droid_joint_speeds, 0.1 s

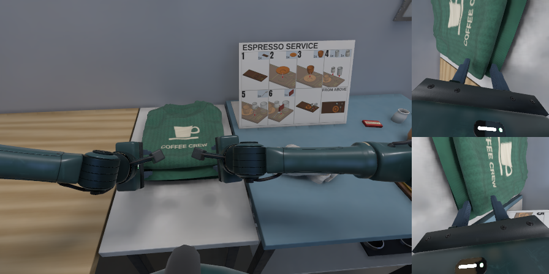R joints 69 38 -92 115 -156 66 -5, 509 -74 70, 68 19 -70, 71 2 70, 46. L joints 95 41 -123 118 -154 52 14, 505 124 72, 68 -19 -71, -72 1 -69, 46. Torso joints 399. Base. Head -5 42. Camera 113 -7 513, 74 -7 -67, -9 -100 0

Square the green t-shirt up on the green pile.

[0.00, -0.01, 0.01, -0.08, -0.02, -0.07, -0.02, 0.58, -0.04, -0.04, 0.03, -0.09, -0.04, 0.01, 0.03, 0.58, 0.001, 0.000, 0.000, 0.00, 0.00, 0.00]
